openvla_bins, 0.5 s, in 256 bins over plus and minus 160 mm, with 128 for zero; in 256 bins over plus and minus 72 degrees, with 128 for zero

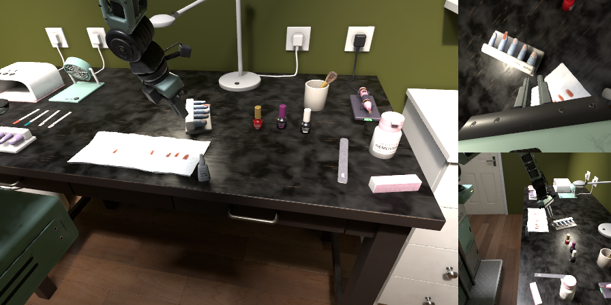R -125 -107 733, 31 55 78, 69 43 -58, 14. Camera 428, -6 -80 -59

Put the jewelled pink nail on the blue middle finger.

108 170 95 127 104 104 33
